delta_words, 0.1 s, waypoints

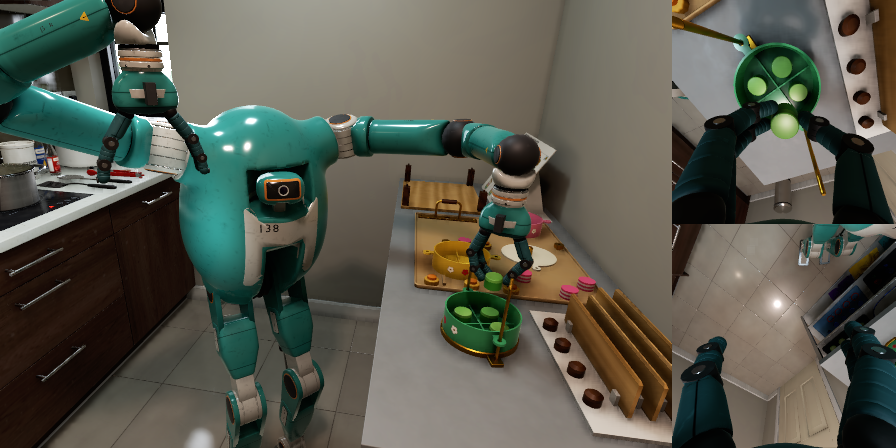R -284 162 646, 0 100 0, 83 0 55, 126, tips 0 -75 146, 12 74 147, -12 74 147. L 319 373 712, 0 100 0, 80 0 -60, 24, tips 0 24 145, 12 -14 146, -12 -21 147. Base. Camera 519, 1 36 93, 100 -3 0

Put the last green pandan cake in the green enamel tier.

R right 0 tipaway 0 L left 28 down 28 near 14 cw 11 close 14t500497499i500503499m500504498 B500500500
